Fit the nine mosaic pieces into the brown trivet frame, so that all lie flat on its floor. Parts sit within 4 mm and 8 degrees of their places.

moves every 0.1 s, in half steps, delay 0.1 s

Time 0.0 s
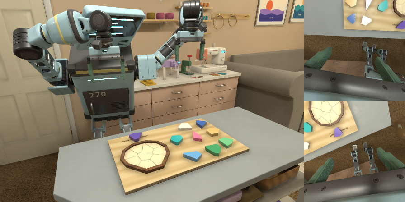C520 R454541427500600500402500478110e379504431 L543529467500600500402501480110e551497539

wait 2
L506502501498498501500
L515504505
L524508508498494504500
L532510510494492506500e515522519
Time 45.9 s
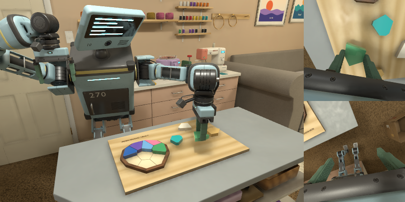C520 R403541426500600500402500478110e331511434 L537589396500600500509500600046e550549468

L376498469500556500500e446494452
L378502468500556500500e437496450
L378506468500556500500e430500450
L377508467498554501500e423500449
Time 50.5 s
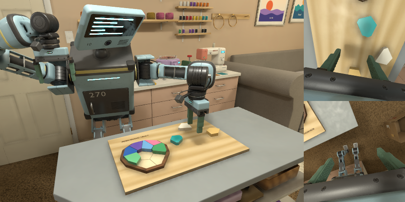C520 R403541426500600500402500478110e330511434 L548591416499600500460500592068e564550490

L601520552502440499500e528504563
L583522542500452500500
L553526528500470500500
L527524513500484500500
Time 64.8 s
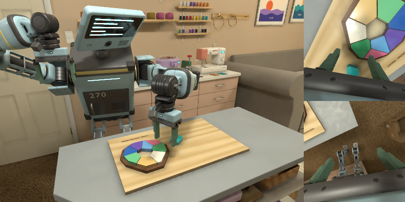C520 R404541426500600500402500478110e331512434 L513593397500600499437501578071e547551465

L546504561503568501500e552506552
L543506553500564500500e545506552
L536520546502552499500e536512546
L524518530500534500500e523506528
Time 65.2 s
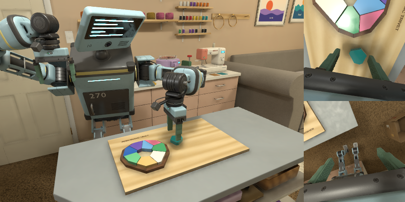C520 R404541426500600500402500478110e331511434 L522595410500600500482500598071e556552476

L511524517503520501500e511508514
L505510504
hold
hold
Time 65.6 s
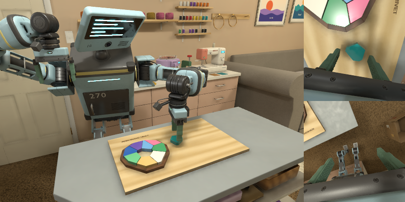C520 R403541426500600500402500478110e331512434 L523598411500600500487500599071e558554479

L500500500
L500502500
L501510502
L501518502499502498493
L500518500
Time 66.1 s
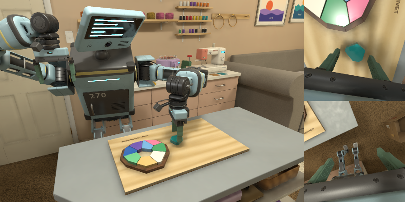C520 R403541426500600500402500478110e331512434 L523600412500600500488500599071e558554479

L500516500
L500512500
L500508500
L500504500
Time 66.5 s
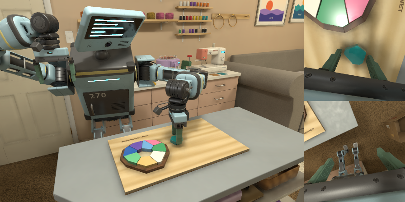C520 R403541426500600500402500478110e331512434 L523602412500600500488500599064e558556479

hold
hold
L500500500500500500460
L500500500500500500460
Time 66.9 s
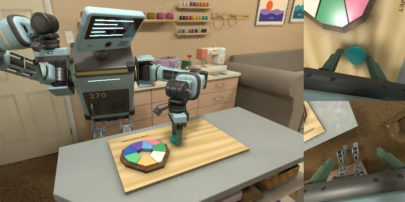C520 R403541426500600500402500478110e331512434 L523602412500600500488500599055e558556479

L500500500500500500460
L500500500500500500490
L500492500500498500490
L500472500500498500490
L492456495500486500500
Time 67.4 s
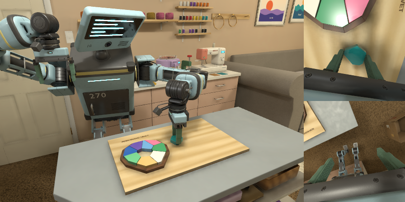C520 R403541426500600500402500478110e331512434 L523601412500600500487500599053e558555479

L476456484500458500500
L463468476501436502500
L460478471500428500500e470486464
L459486469500426500500e468486464
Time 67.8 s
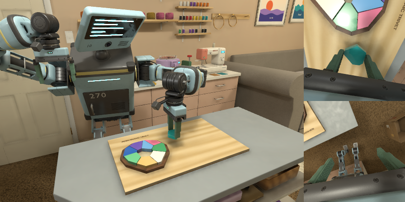C520 R403541426500600500402500478110e331512434 L518593408500600501454499589053e553552472

L459490469500426500500e470492467
L458496472500424500500e467496466
L458496472500424500500e465496468
L457496470498424501500e467494471
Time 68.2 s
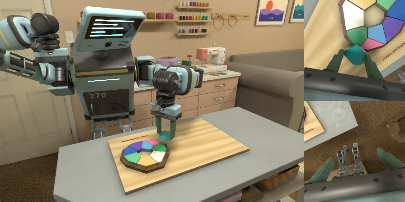C520 R403541426500600500402500478110e331511434 L509591401500600501414500551053e546550465

L458504472500424500500
L460500471500424500500
L460500471500424500500
L461508472500426500500
